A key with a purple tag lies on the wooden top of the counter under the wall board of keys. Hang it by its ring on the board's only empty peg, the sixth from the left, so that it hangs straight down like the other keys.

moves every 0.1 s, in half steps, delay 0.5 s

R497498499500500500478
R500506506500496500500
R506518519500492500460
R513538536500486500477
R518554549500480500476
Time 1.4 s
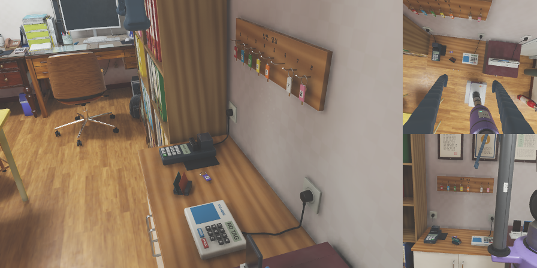C529 R464531438500600500528500404190e378423371

R522566558500476500500
R524572564502472499472
R523578566502470499500
R523578566502472499472
R525578566504472498500
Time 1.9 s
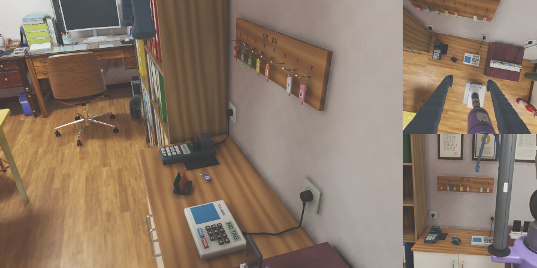C529 R465538443500600500536500407142e380425375

R525578566504472498473
R524578564503472497500
R522580564503470497500
R521578563504470498500
R522580560504472498500
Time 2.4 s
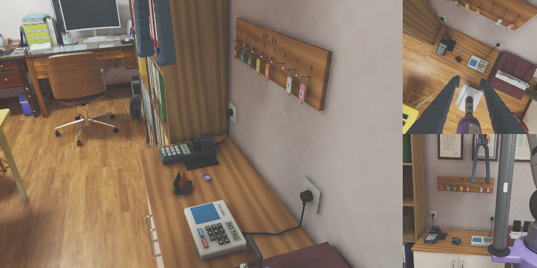C529 R472558461499600499559499419082e393432389

R524582559504472498500
R521582563504472498500
R521582561504470498500
R522584558503470497500
R523584557503472497500
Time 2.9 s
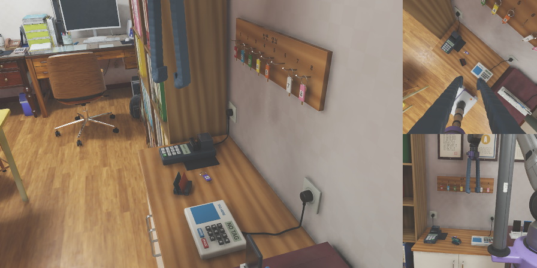C529 R478581478499600499578500438061e404444404

R521584556504472498500
R520586554504472498500
R520588554504472498500
R519586553503472497500
R520588548503472497500
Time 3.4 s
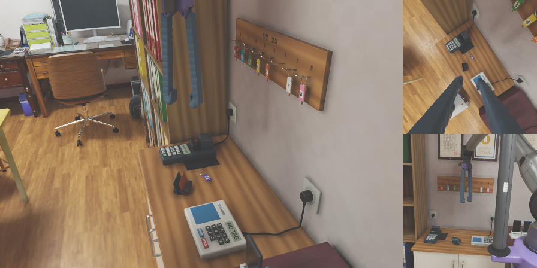C529 R485604494499600499592500461061e415459420

R519588546504470498500
R519592546504470498500
R518592544503472497500
R515594541503472497500
R516594539504472498500
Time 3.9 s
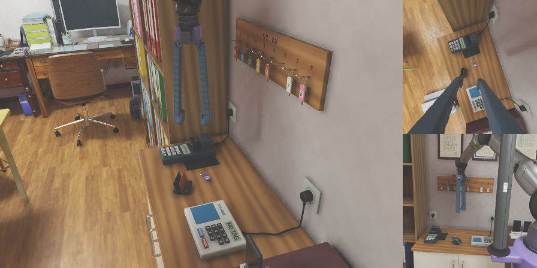C529 R490628509499600499599501486061e424479434

R517596536504472498500
R517598530503472497500
R512598525503472497500
R510590520503478497500
R510580513504488498500
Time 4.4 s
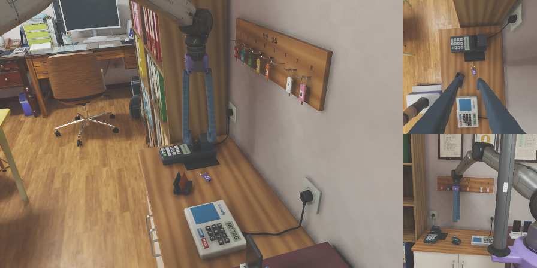C529 R496657522499600499599501516061e432509447

R506558508
R502542504
R501522502
R500508500
hold
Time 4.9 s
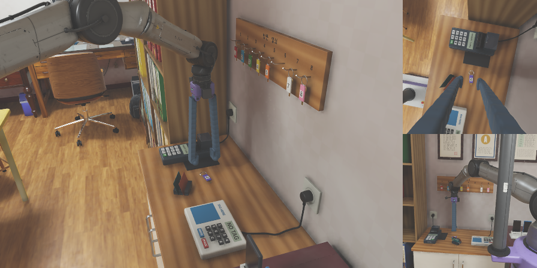C529 R499682528499600499593501537061e436533453

hold
hold
hold
hold
R497494497
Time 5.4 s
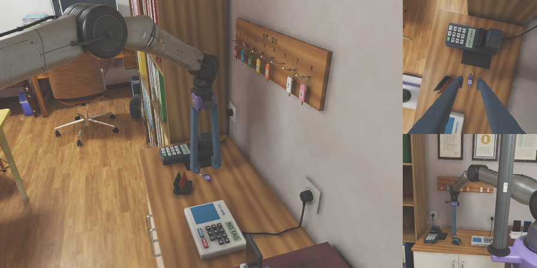C529 R500689528500600500593500537061e436537453

R497492497
hold
hold
hold
R499498498
R501502497500498500500
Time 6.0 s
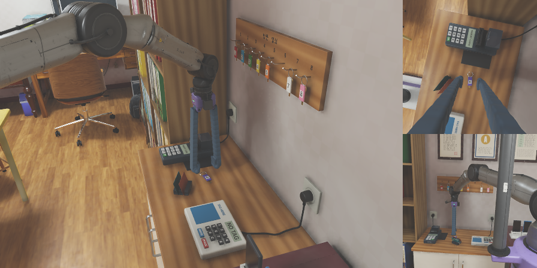C529 R500689528500600500593500537061e436536453

R502506495500496500500
R502506495
R500506496499498498482
R500506496499496498500
R500506496500496500500
R502506495
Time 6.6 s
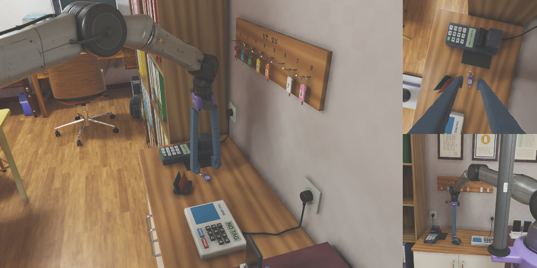C529 R500689528500600500593500538061e436537453

R501508497500498500500
R497508499500496500500
R497506499500496500500
R500504500502496499500
R500506500
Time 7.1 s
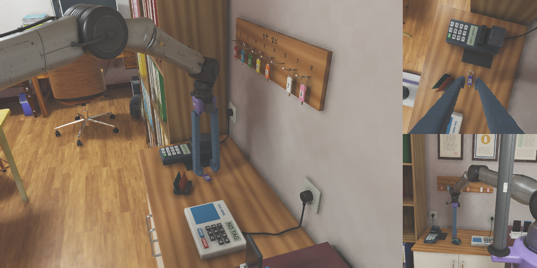C529 R501692527500600500592500540043e437538453

R499506498
R499506498
R497506499
R497506499
R497506499
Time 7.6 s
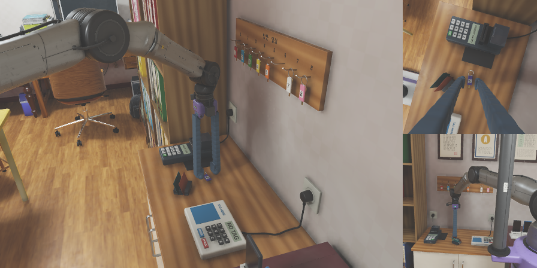C529 R501695527500600500590500543043e438540453

R498506501
R498506501
R498506501
R499506498
R499504498
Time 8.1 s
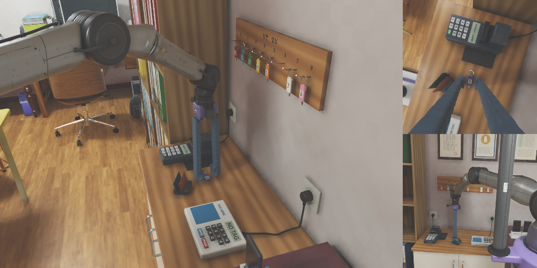C529 R501697526500600500590500543043e438542453

R500504500
R500496500
hold
hold
R497496499
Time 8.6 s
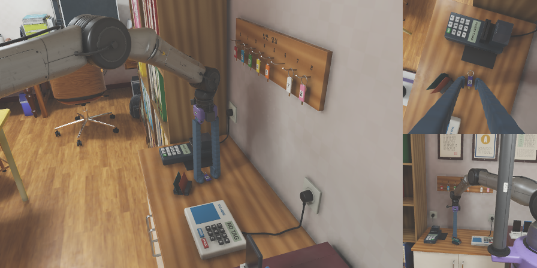C529 R501700526500600500590500543043e438544453

hold
hold
R497498499499500498488
R497498499499500498472
R500498500500500500500
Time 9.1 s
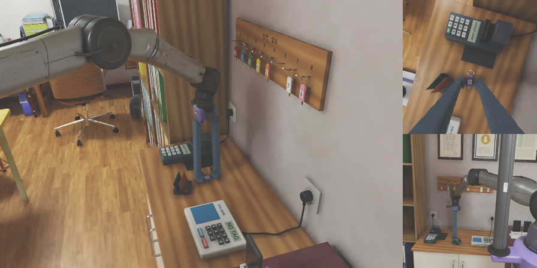C529 R501700526500600500590500543043e438544453

hold
hold
hold
hold
R497480497
R498458496502502499500
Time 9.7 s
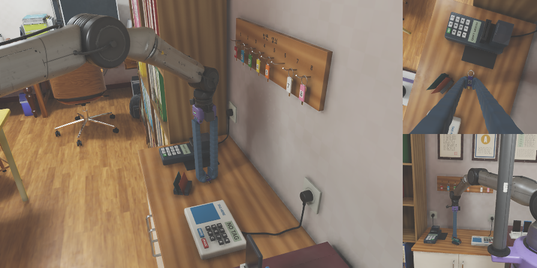C529 R501700526500600500590500543019e438544453

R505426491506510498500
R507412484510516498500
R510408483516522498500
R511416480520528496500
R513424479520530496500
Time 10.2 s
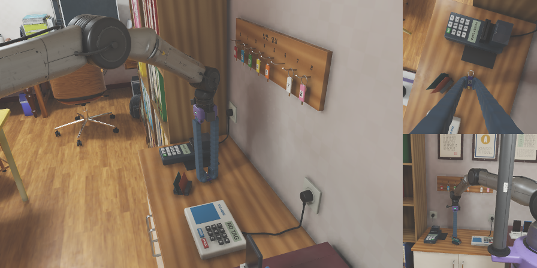C529 R501699526500600500590500543019e438543453

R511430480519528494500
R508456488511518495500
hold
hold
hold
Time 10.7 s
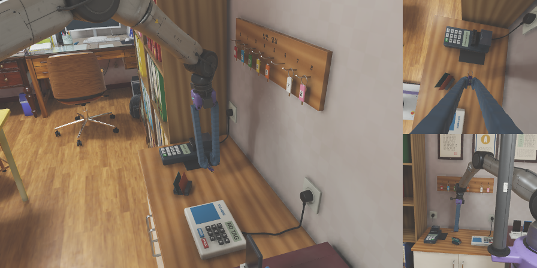C529 R504679523505599513596492527015e437512444

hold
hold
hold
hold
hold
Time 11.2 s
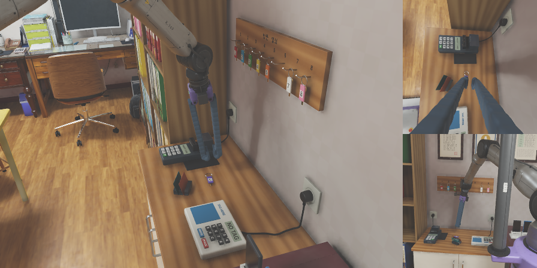C529 R506670521510597520598487513015e435499438

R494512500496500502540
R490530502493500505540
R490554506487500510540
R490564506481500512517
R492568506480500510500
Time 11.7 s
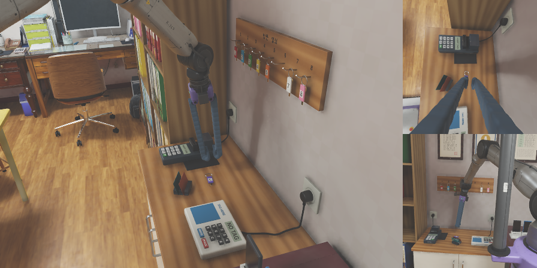C529 R506670521510597520598487513015e435499438

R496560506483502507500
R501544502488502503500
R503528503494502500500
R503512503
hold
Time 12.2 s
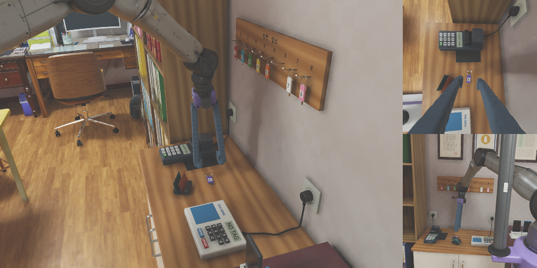C529 R504682522502600509599496514060e439522447

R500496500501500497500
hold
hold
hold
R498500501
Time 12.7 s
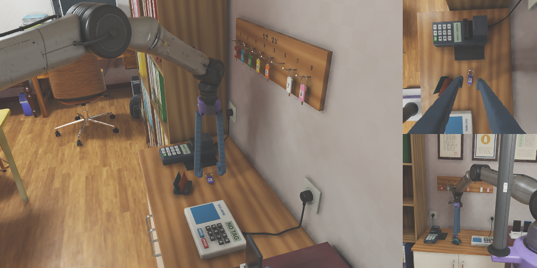C529 R504692523499600500599501513060e440537450

R498504501
R500508500500498500500
R499506498500498500482
R499506498
R498506501
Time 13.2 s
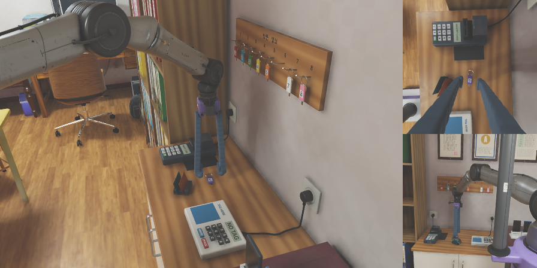C529 R504692523500600500599500513060e439536451

R498508501500498500500
R498506501
R499504498
R499504498
R499508498
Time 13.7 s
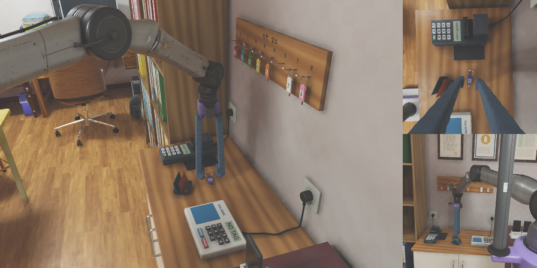C529 R504694523500600500599500514042e440539451

R498508501
R497506499
R497506499
R499506498
R500506500
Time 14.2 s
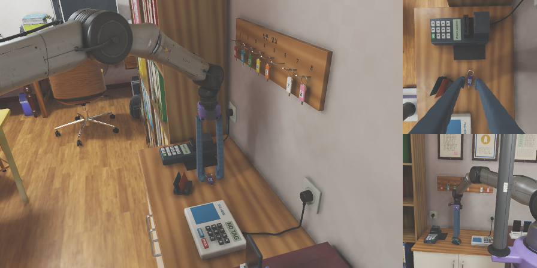C529 R504697523500600500599500514042e440541451

R498504501
R497496499
hold
hold
hold
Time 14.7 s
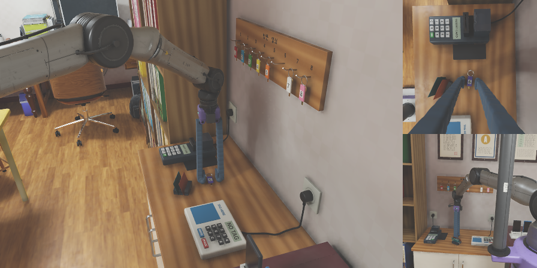C529 R504700523500600500599500514042e440543451

hold
hold
R498498501500498500488
R498498501500498500470
hold
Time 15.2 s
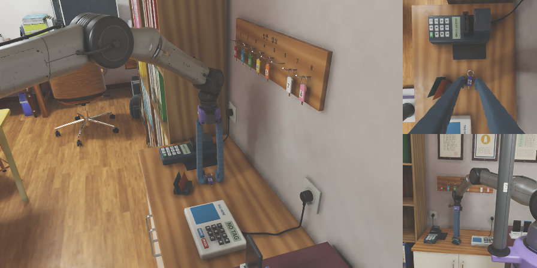C529 R504700522500600500599500514042e440543451

hold
hold
hold
R499498498500500500492
hold
hold
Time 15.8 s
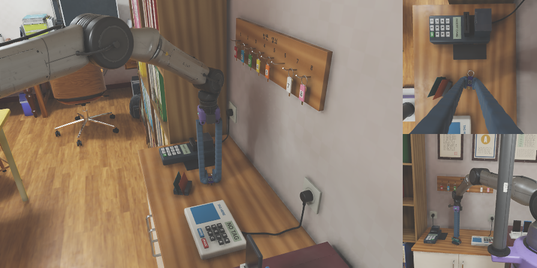C529 R504700523500600500599500515019e440543451

hold
R499480498502502499500
R501456497504504498500
R503426492506508498500
R505412487509512496500
R507410484516518496500
R508416482519524494500
R510422483519526494500
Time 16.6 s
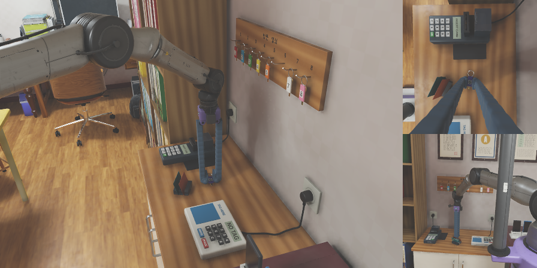C529 R504698523500600501599500514019e440538450

R512426482521526494500
R512426482520528492500
R513424479519528488500
R513424479518528486500
R515428479518528486500
